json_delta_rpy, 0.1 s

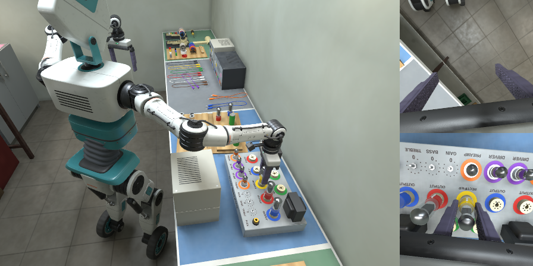R 91 -751 106, 0 0 -100, 91 41 0, 37. L 479 177 283, 0 0 -100, 0 100 0, 128. Base. Camera -626 -763 916, 71 29 -64, 38 -93 -1

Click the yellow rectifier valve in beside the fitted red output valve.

{"right": {"position": {"x": 0.0, "y": 0.0, "z": -4.8}, "grip": 0.21}}
